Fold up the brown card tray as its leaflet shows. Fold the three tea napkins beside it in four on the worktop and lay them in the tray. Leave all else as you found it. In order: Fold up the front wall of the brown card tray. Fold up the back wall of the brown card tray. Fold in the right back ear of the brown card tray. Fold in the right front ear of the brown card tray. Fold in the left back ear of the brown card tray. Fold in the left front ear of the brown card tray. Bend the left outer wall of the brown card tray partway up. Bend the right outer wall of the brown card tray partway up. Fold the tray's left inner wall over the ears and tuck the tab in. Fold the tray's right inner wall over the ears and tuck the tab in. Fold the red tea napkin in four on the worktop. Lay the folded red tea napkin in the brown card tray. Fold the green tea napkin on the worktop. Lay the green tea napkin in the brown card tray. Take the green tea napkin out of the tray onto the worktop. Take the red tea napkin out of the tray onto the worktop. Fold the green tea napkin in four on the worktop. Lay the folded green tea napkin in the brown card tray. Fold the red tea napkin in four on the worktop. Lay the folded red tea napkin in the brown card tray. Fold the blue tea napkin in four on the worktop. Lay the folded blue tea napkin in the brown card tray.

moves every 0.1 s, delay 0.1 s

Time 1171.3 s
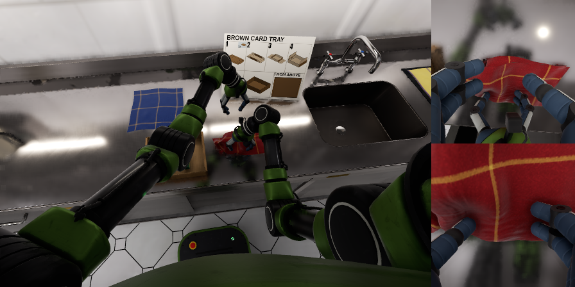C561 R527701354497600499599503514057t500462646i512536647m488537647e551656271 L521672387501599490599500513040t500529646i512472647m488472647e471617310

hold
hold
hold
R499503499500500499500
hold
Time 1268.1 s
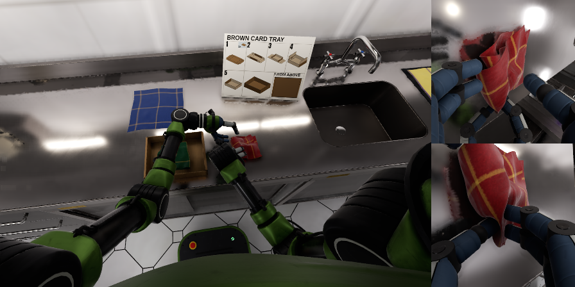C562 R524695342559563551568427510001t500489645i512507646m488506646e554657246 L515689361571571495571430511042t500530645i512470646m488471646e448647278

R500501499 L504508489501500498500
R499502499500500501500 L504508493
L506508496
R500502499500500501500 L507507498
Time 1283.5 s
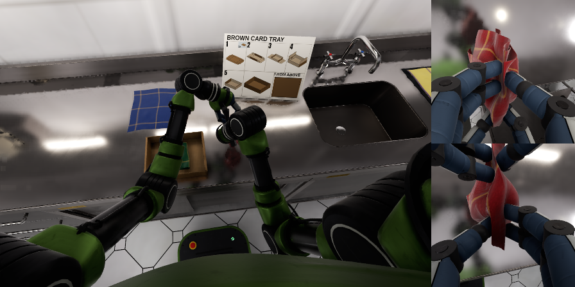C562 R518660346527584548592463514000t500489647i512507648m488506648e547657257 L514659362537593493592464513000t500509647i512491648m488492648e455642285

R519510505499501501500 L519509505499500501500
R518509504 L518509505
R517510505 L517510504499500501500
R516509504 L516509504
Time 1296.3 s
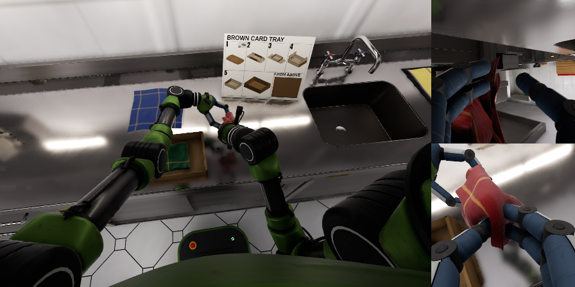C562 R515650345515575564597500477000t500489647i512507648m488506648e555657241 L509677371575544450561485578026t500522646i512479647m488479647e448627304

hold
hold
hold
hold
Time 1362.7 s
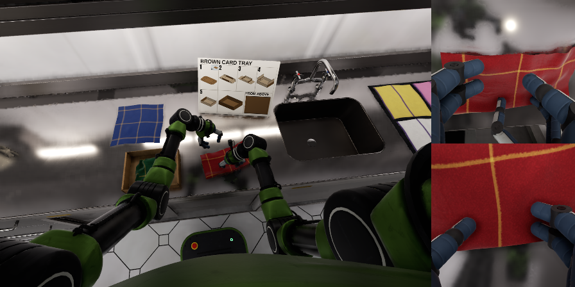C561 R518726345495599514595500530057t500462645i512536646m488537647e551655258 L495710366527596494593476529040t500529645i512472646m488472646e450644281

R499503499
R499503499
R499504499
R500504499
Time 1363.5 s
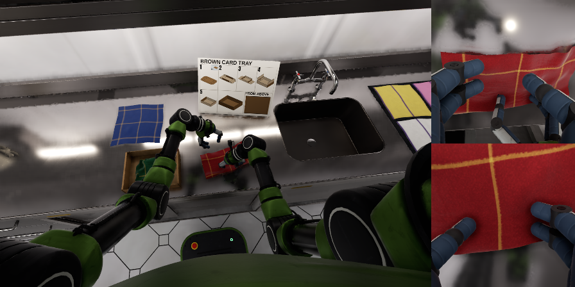C561 R518727345496599514595500530057t500462645i512536646m488537646e550655259 L495710367527596494593476529040t500529645i512472646m488472646e450644281

hold
hold
Rt500505500i500495500m500496501
hold
Rt500505500i500495500m500495501
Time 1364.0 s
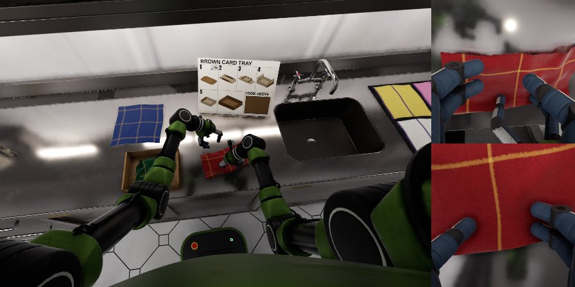C561 R518727345497599513595499530056t500463646i512536646m488536646e550655259 L495710367527596494593476529040t500529645i512472646m488472646e450644281

R499502498t500505500i500495500
Rt500505500i500495500m500496501
R499503498t500505500i500495500m500496501
Rt500505500i500495500m500496501
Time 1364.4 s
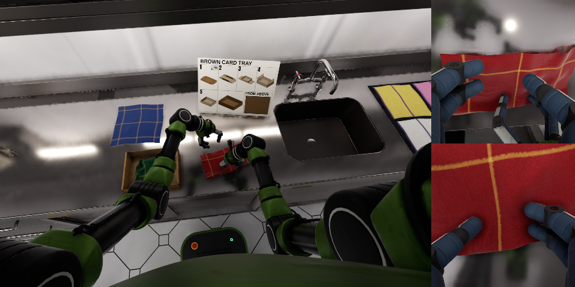C561 R518727345497599513595499530045t500470646i512529646m488533646e550655259 L495710367527596494593476529040t500529645i512472646m488472646e450644281

R500503498t500505500i500495500m500496501
Rt500505500i500495500m500496501
Rt500505500i500495500m500496501
Rt500505500i500495500m500496500
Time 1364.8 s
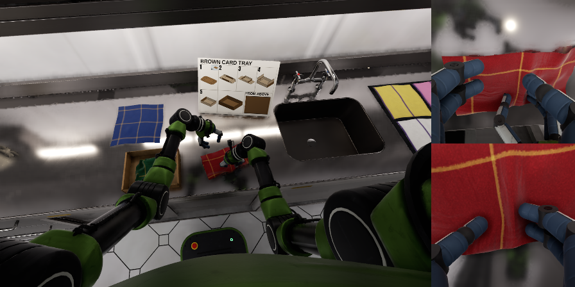C561 R518727345497599513595499530034t500476646i512524646m488530646e550655259 L495710367527596494593476529040t500529645i512472646m488472646e450644281

Rt500505500i500495500m500496500
Rt500505500i500495500m500496501
R500502498t500505500i500495500
Rt500505500i500495500m500497501
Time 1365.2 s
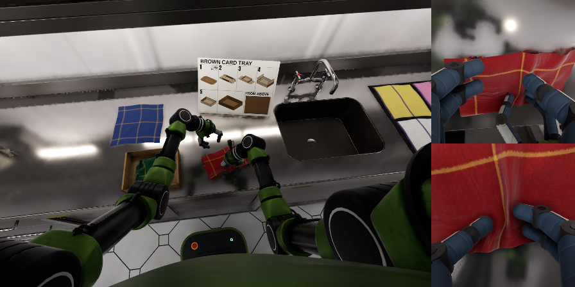C561 R518727345496599513595499530024t500481646i512518647m488527646e550655259 L495710367527596494593476529040t500529645i512472646m488472646e450644281

Rt500506500i500495500m500496501
R500503498t500506500i500495500
Rt500506500i500495500m500496501
Rt500506500i500495500m500496501
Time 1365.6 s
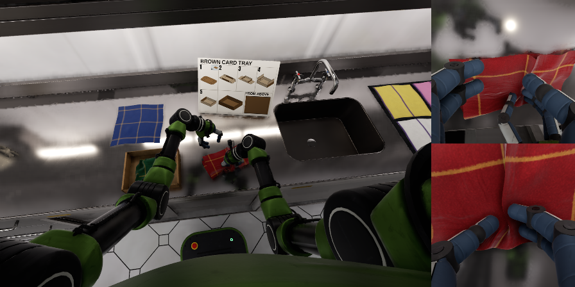C561 R518727345496599513595500530015t500487646i512514647m488524646e550655259 L495710367527596494593476529040t500529645i512472646m488472646e450644281

Rt500506500i500494500m500496501
Rt500506499i500494499m500496500
Rt500507499i500493499m500495500
Rt500502499i500492499m500495500
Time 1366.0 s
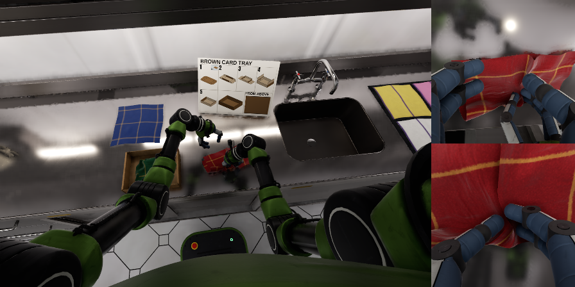C561 R518727345496599513595500530005t500493646i512510648m488520647e550655259 L495710367527596494593476529040t500529645i512472646m488472646e450644281

R500503497i500497499
Rm500495500
Rm500494500
Rt500504498i500496498m500498499
Rt500508496i500492497m500496498
Rt500512495i500489496m500493498
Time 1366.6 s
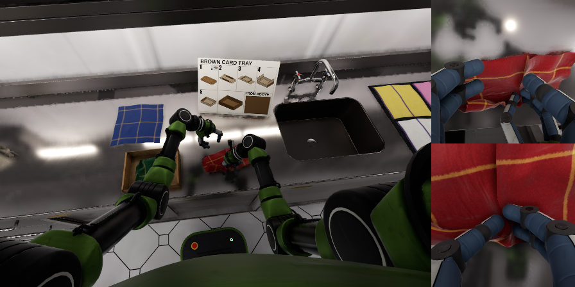C561 R518727345496599513595500530003t500492646i512508647m488517647e550655259 L495710367527596494593476529040t500529645i512472646m488472646e450644281

Rt500513494i500489495m500492497
Rm500493498
hold
Rt500511495
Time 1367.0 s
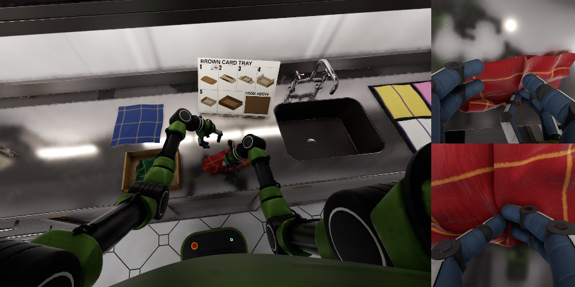C561 R518727345496599513595500530000t500495645i512507647m488515645e550655259 L495710367527596494593476529040t500529645i512472646m488472646e450644281

Ri500489496
R500503498
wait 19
R500499499500500500500
hold
R500500499
hold
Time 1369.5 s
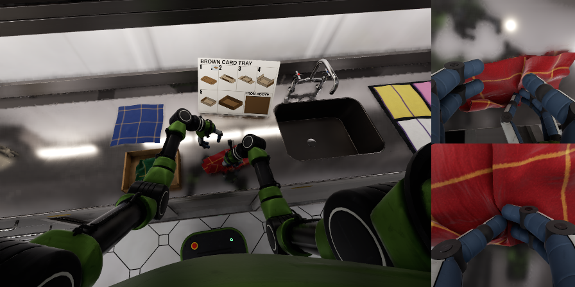C561 R518727345496599514595500530000t500495645i512507647m488514645e550655259 L495710367527596494593476529040t500529645i512472646m488472646e450644281

R500499499
hold
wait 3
Rt500506496i500493497m500498499
Rt500489500i500509500m500510501
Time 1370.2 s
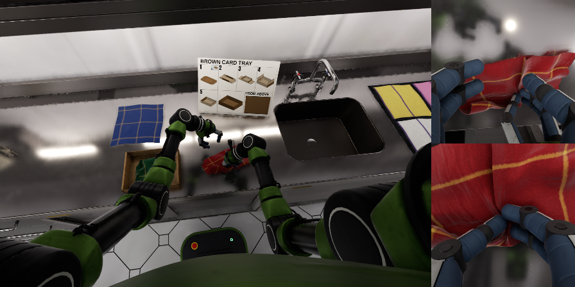C561 R518727345496599513595500530000t500495645i512507647m488514645e550655259 L495710366527596494593476529040t500529645i512472646m488472646e450644281

Rt500470501i500527500m500523501
Rt500465501m500526501
Rt500474500i500525499
Ri500514499m500510500
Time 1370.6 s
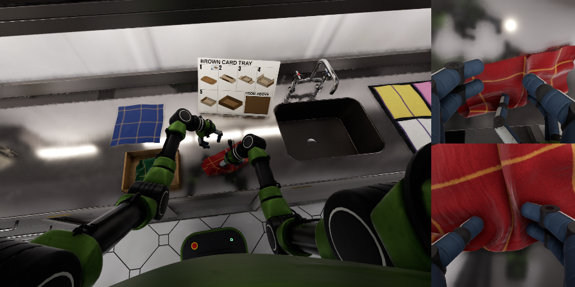C561 R518727345496599513595500530050t500466646i512530647m488535647e550655259 L495710366527596494593476529040t500529645i512472646m488472646e450644281

Rm500505500
Rm500502500
hold
hold
hold
Rm500499500
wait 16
R500495498t500508500i500492500m500492500
R500491497501500500500t500512500i500488500m500488500
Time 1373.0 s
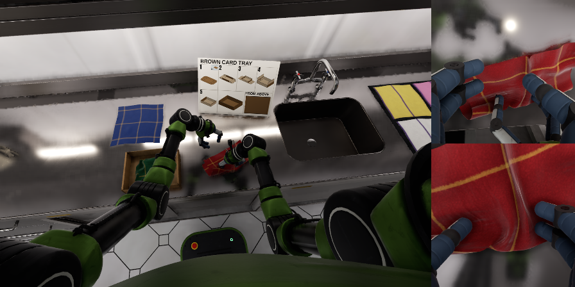C561 R518727345496599513595500530065t500458645i512540647m488541646e550655259 L495710366527596494593476529040t500529645i512472646m488472646e450644281

R501485498501499500500t500504500i500497500m500497500
R501481499502499500500t500504499i500497499m500497499
R503478502502498501500t500504500i500497500m500497500
R506477503502497501500t500503500i500498500m500498500
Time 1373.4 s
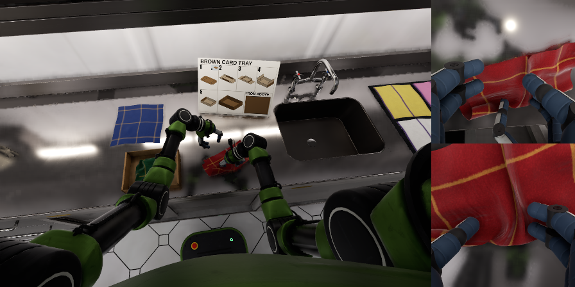C561 R518723345496599514595500531050t500466645i512533646m488533646e551655258 L495710366527596494593476529040t500529645i512472646m488472646e450644281

R512476507502495503500t500506499i500495500m500495500
R518476511503493504500t500501500i500499500m500500501
R525476515503492505500t500504500i500497500m500497500
R530478517503491506500t500499501i500499500
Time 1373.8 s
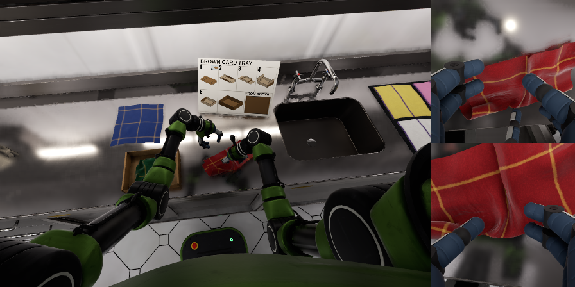C561 R521716347492598516594501535041t500472645i512529646m488530646e551655258 L495710366527596494593476529040t500529645i512472646m488472646e450644281

R532482517503492506500t500503499i500497499m500496499
R531485517503493506500t500499500i500499500m500499500
R529489516502494506500
R527490515502495506500i500501501
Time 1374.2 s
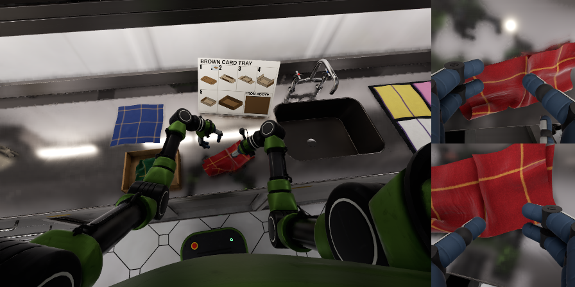C561 R530710353484597519590506543037t500473645i512527646m488527646e552655263 L495710366527596494593476529040t500529645i512472646m488472646e450644281

R525493513502496505500
R522494512502496505500t500499500
R520496510501497504500
R518497509501497504500
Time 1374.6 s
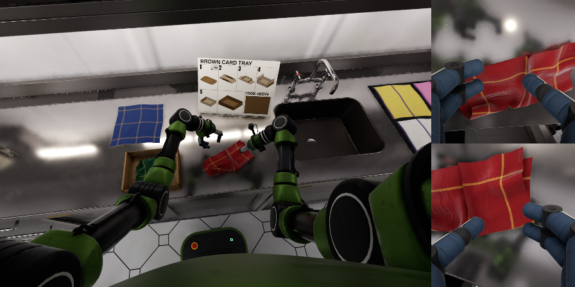C561 R538708357477595520587511548040t500471645i512528647m488528646e554654269 L495710366527596494593476529040t500529645i512472646m488472646e449644280

R513498506
hold
hold
hold
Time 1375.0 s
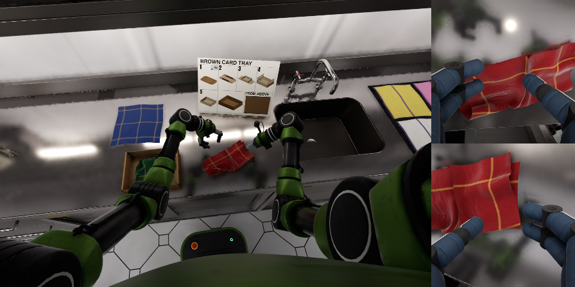C561 R543707360473594520585514550040t500471645i512528647m488528646e555653273 L495710366527596494593476529040t500529645i512472646m488472646e449644280

hold
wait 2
R498499499
hold
hold
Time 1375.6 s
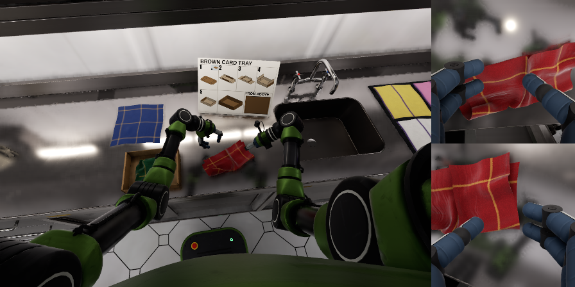C561 R543707360473594520585514550040t500471645i512528647m488528646e555653273 L495710366527596494593476529040t500529645i512472646m488472646e449644280

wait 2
R498500499
R497500500501500500500 L499500497502499501500
R495501502 L499501496503498502500
R494501503 L499501495503497502500
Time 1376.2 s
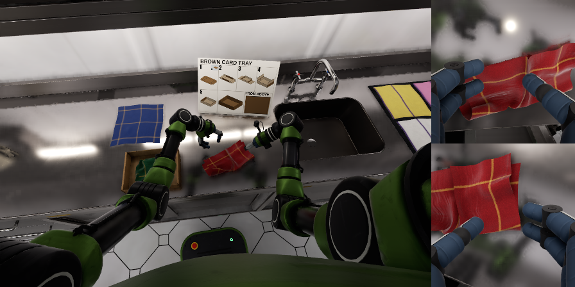C561 R542707360473594520585513550040t500471645i512528647m488528646e555653273 L495710366526596495593476529040t500529645i512472646m488472646e449644280

R493501503 L499501495503497502500
R493501503501500500500 L499501495503497502500
R493501503 L499501495504497502500
R493502503 L499501495504497503500
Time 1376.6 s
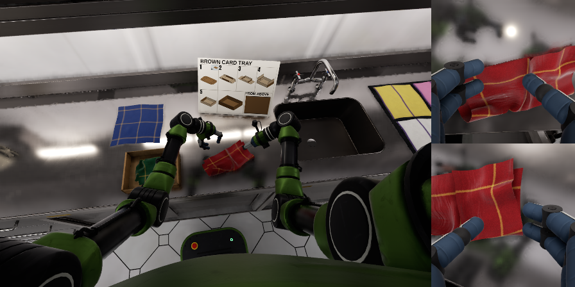C561 R540708362473594521585513550040t500471645i512528647m488528646e555653273 L495710365524597499592477531040t500529645i512472646m488472646e449646277

R493502503 L499502495504497503500
R493501503501500500500 L500501495503497503500
R493501504 L500502494503497503500
R494501504 L499501495503497502500
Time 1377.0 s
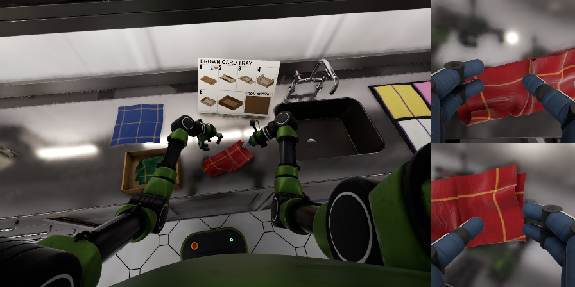C561 R538709363473594521585513550040t500471645i512528647m488528646e555653274 L494711364521598503592479533040t500529645i512472646m488472646e449648273

R494501503501500501500 L499501495504497502500
R493501503 L498501495504497502500
R493502503501499500500 L499502495504497503500
R493502503501499500500 L499501495503497503500
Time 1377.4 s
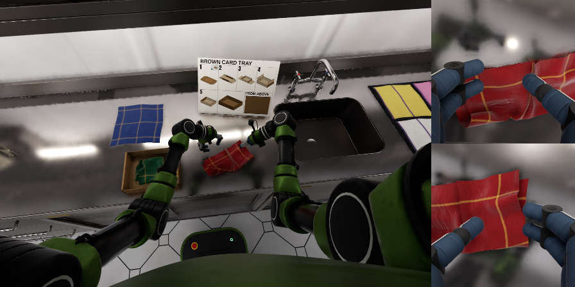C561 R536709364473594522585513551040t500471645i512528647m488528646e555652275 L494712363518598508591480535040t500529645i512472646m488472646e449649269

R493502503 L499502495503497503500
R493502503501500500500 L499502495503497503500
R493502503 L499501495504497503500
R494502503501500500500 L499501495
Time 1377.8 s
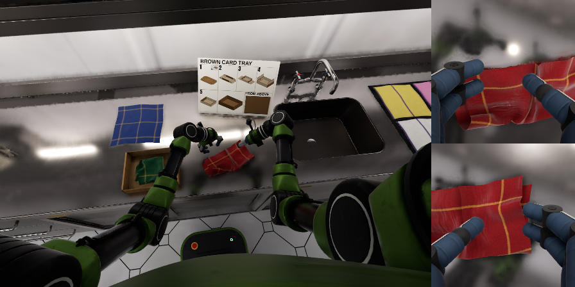C561 R534710366473593523585513551040t500471645i512528647m488528646e554652276 L494713362515598511591482538040t500529645i512472646m488472646e449650266

R494501503 L499502495503498502500
R493501503 L499502496503497502500
R493501503501500500500 L500501496504497503500
R493502503 L500502495504497503500
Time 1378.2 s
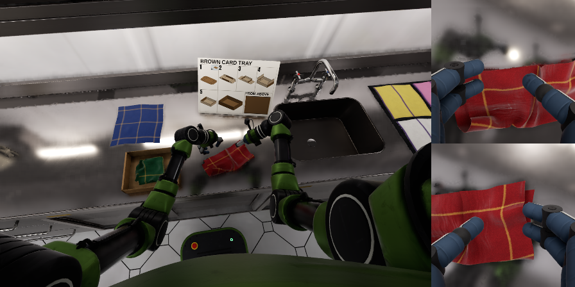C561 R532711367473593523585512551040t500471645i512528647m488528646e554652277 L494713361512598515590483540040t500529645i512472646m488472646e449651263

R494502503501500500500 L499502495503497503500
R494502503 L499502495503497503500
R494502503501499500500 L499501495503498503500
R493502503 L500502495503498503500
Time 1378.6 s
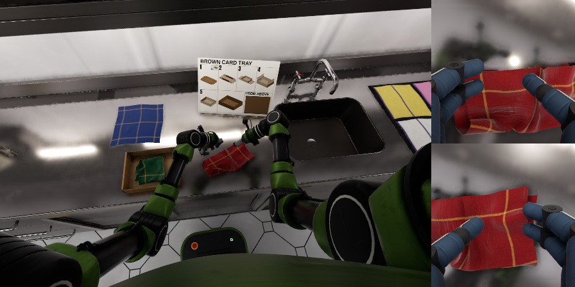C561 R530712368473593524585512551040t500471645i512528647m488528646e554652278 L493714360508598519589484542040t500529645i512472646m488472646e449652260

R493503503 L499502495503498503500
R493503503501500500500 L499502496503497503500
R493503503 L499502495503497502500
R494502503 L499502495503497502500
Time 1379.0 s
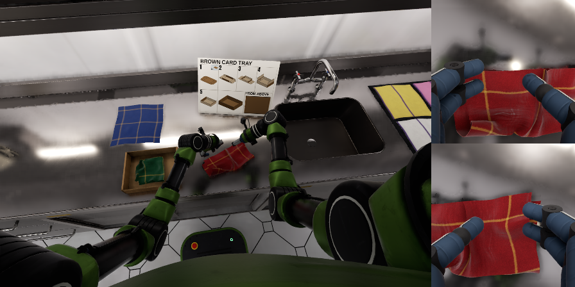C561 R528713370472593524584511552040t500471645i512528647m488528646e553651279 L493715359504597522589486544040t500529645i512472646m488472646e449653257

R494502503501500501500 L499503495503498503500
R494503503 L499503496503498503500
R494503503 L500503496503498503500
R494503503501500500500 L500503496503497502500
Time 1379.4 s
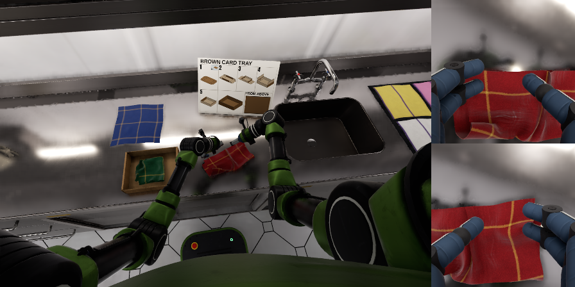C561 R527714371472593525584512552040t500471645i512528647m488528646e553651281 L493716358501597525588487546040t500529645i512472646m488472646e449653255

R494503503 L500503496503497503500
R494504502 L499503495503498503500
R494504502501499500500 L499503495503498503500
R495504502 L499504496503498502500
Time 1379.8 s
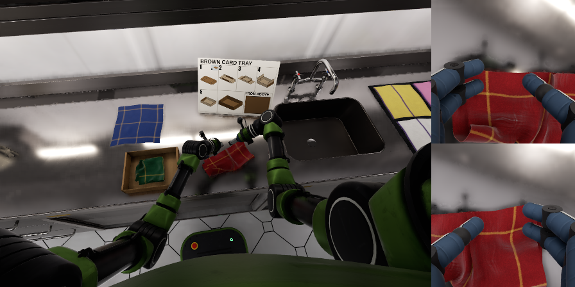C561 R525715372472592525584511552040t500471645i512528647m488528646e552651282 L493717357497596528587488548040t500529645i512472646m488472646e449654253

R495505502 L499504496502498502500
R496505502501500500500 L499504497502498502500
R496505502 L499504497502499502500
R496505501 L500505497502499501500
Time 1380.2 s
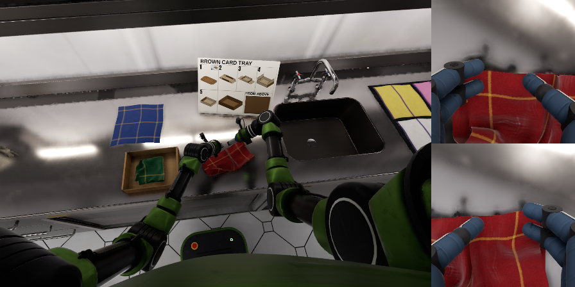C561 R524717373471592526584511553040t500471645i512528647m488528646e552650283 L493718356495595530586489549040t500529645i512472646m488472646e448654251

R497506501 L500505497
R498507500 L499506498501499501500
R499507500 L499506498
R499507499 L499506499
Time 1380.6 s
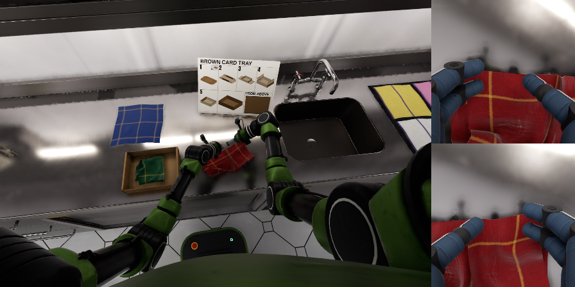C561 R523719374472592527584511553040t500471645i512528647m488528646e552650284 L493720356493595531586489550040t500529645i512472646m488472646e448654251

R499507499 L500506499
R499507499 L500505499
R500507499 L500505499
R500507498 L500505499
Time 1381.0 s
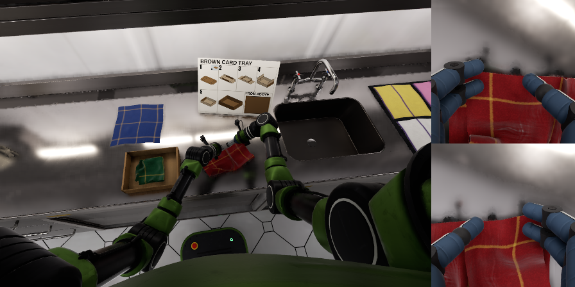C561 R523722374472592526584511553040t500471645i512528647m488528646e552650285 L493722356493595532586490550040t500529645i512472646m488472646e448654251

R500507499 L500506499
R500507498 L500506499
R499507499 L500505499
L499503499
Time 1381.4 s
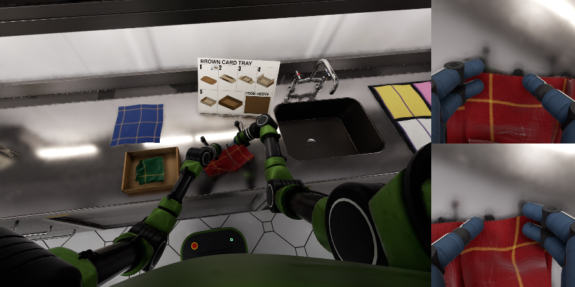C561 R523724374471592526584511553040t500471645i512528647m488528646e552649285 L493724356493595532586490550040t500529645i512472646m488472646e449654251

hold
L499500499
hold
R500499499
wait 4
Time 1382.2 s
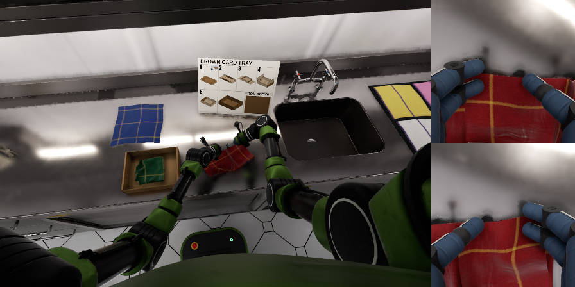C561 R523725374472592526584511553040t500471645i512528647m488528646e552649286 L493725356493595532586490550040t500529645i512472646m488472646e449654252

R499500499 L500500499
R499501499 L500501499
hold
R499501500 L499501500
R499502500 L499501500
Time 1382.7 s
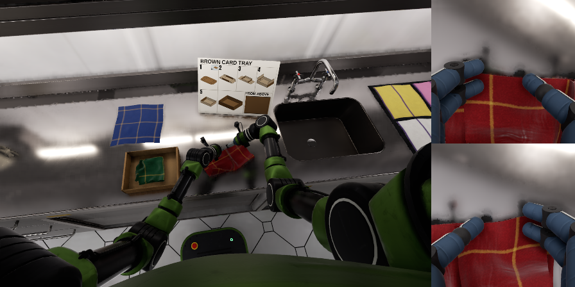C561 R523726374472592527584511553040t500471645i512528647m488528646e552649286 L493725356493595532586490550040t500529645i512472646m488472646e449654252

hold
R499502499 L500501500
Rm500502501
hold
Lm500499501
Rm500503501
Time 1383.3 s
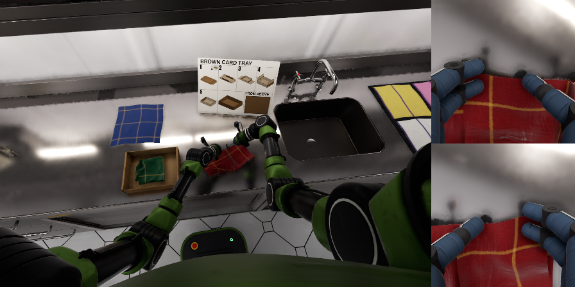C561 R522726374472592527584510553040t500471645i512528647m488527646e552649287 L493726356493595532586490550040t500529645i512472646m488472646e449654253

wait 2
Rm500503502 L499501499
R500501499 L498501498
R501501500m500504502 L497501497
R502502500 L496501496
R503502501 L495501496
R503501500m500505501 L495501496m500497500
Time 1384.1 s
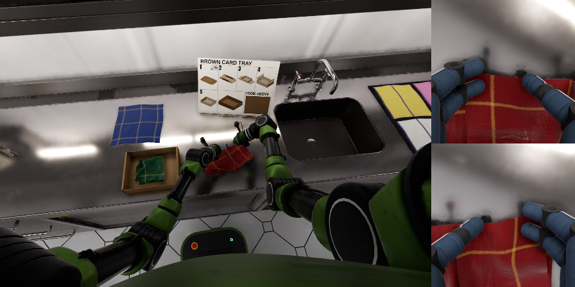C561 R523726375472592527584510553039t500471645i512528647m488526646e552649287 L492726356493595532586490550039t500529645i512472646m488474646e449654252

R503501500m500506501 L496501496
R503502500m500507501 L496501496m500496501
R504502500 L496501496m500495501
R504501500m500508502 L495501495
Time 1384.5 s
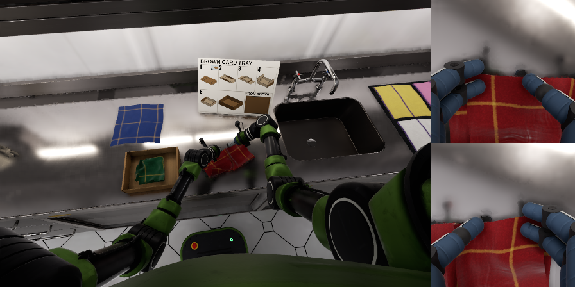C561 R524726375472592527584510553039t500471645i512528647m488526646e552649288 L491726355493595532586490550039t500529645i512472646m488474646e448654251

R504501500 L495502495m500495502
R504502501m500509502 L495502495m500494502
R504502501 L496502495
R504502501m500509502 L496502495m500493502
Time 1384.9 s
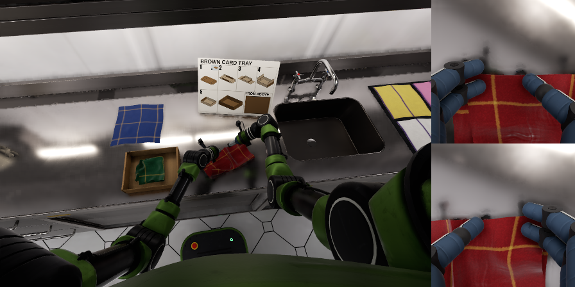C561 R525726376472592527584510553039t500471645i512528647m488526646e553648288 L490726354493595532586490550039t500529645i512472646m488475646e448654250

R504502500 L496502495m500492502
R504502500m500510502 L495502496
R503502500 L495502496m500491502
Rm500511502 L496502496
